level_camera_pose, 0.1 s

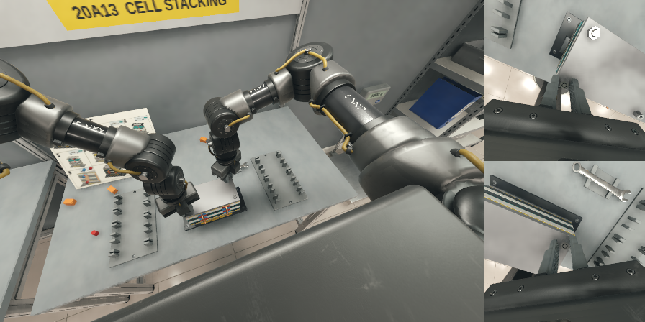R -52 581 344, -1 100 0, 55 0 83, 20. L -188 580 212, 0 100 0, 84 0 54, 20. Base. Camera 1601, 0 81 59, 100 0 0
R487645336499600500555500583020 L453645303500600500584500554020 B500500500

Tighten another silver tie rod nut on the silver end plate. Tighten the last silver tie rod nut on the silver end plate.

R487645336499600500510500600020 L453645303500600500549500587020
